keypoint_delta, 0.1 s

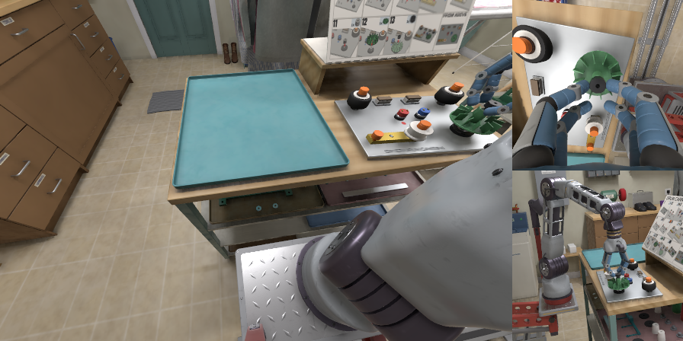R 518 221 340, 0 100 -1, 26 0 -96, 22, tips 18 -19 147, 18 20 147, -18 17 147, -18 -17 147. Base. Camera 317, 0 81 58, 100 0 0

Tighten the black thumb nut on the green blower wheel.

R500500500501500496499500505t500499500i500499500m500495500r500505500 B500500500
